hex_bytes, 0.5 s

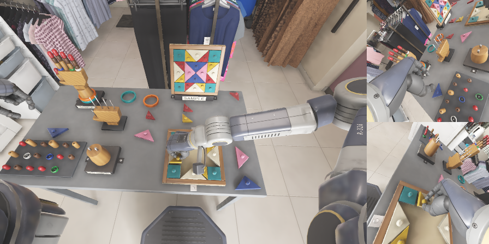R -19 568 240, 0 100 0, -96 0 28, 2, tips 15 34 124, 16 58 126, 7 44 67, -10 42 59, -21 40 54. L -513 397 323, 0 100 0, -60 0 -80, 14, tips 15 -27 124, 15 -68 125, 7 -44 74, -10 -40 66, -21 -39 59. Base. Head 2 55. Camera 618, 0 82 57, 100 0 0

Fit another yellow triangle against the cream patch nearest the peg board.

80B7F987D804805859FFF800800800800800800800800800800800800800800800800800800800800800D9A800800800800800800800800800800800800800800800800800800800800
